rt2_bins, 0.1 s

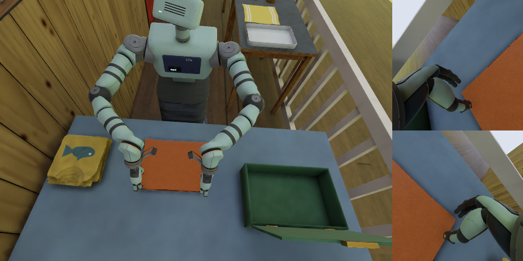R 675 -135 860, -19 0 -98, 98 0 -19, 45, tips 13 11 104, 18 68 105, 3 68 105. L 682 134 859, -19 0 -98, -98 0 19, 44, tips 13 -11 105, 18 -68 106, 3 -68 105. Base. Camera 935 70 1697, -53 2 -85, -4 100 5

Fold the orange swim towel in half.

0 128 128 135 128 123 128 104 128 128 128 128 128 128 128 128 128 128 128 135 128 124 128 105 128 128 128 128 128 128 128 128 128 128 128 128
